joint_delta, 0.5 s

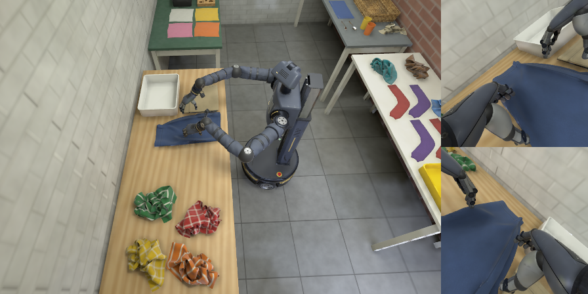R joints 93 3 -80 49 80 -60 20, 701 81 92, -3 14 -99, 87 50 4, 85, tips 15 -3 124, 21 97 125, 4 97 125, -13 98 122, -27 94 107. L joints 101 57 -93 94 79 -60 41, 631 277 91, 3 -14 -99, -100 4 -3, 86, tips 15 4 125, 21 -97 125, 4 -97 125, -13 -97 122, -27 -96 106. Torso joints 508. Base. Camera 303 1188 1423, 8 -52 -85, -99 -14 -1

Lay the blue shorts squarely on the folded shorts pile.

R500494502493501501495501t500500500i500500500m500499500r500500500l499504498 L500504500503497497504500t500500500i500500500m500500500r500500500l500499499
